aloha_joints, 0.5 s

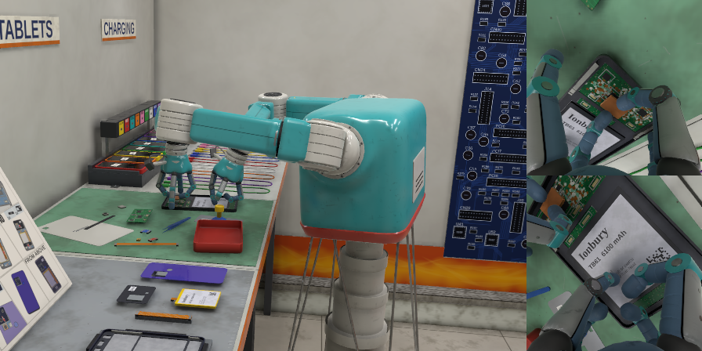R joints 92 20 -78 105 65 -83 -94, 408 53 820, 35 13 -93, -87 -31 -37, 6, tips 0 0 123, 19 0 91, 0 19 91, -19 0 91. L joints 96 35 -85 81 -82 80 85, 514 85 821, 0 0 -100, 93 36 0, 12, tips 0 13 112, 75 0 122, 0 -13 112, -76 0 122. Torso joints 319. Base. Camera -283 1464 1303, 35 -90 -25, -93 -38 4
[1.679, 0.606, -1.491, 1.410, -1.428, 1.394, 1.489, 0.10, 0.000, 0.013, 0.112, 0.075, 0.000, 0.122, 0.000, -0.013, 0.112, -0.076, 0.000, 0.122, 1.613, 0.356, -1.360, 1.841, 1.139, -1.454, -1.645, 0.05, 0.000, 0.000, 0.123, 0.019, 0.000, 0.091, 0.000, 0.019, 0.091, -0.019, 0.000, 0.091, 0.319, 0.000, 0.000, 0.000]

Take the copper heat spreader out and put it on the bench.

[1.645, 0.666, -1.471, 1.192, -1.410, 1.440, 1.036, 0.00, 0.000, 0.008, 0.109, 0.076, 0.000, 0.121, 0.000, -0.006, 0.107, -0.077, 0.000, 0.122, 1.594, 0.350, -1.380, 1.826, 1.135, -1.442, -1.652, 0.07, 0.000, -0.003, 0.125, 0.019, 0.000, 0.092, 0.000, 0.020, 0.091, -0.019, 0.000, 0.092, 0.318, 0.000, 0.000, 0.000]
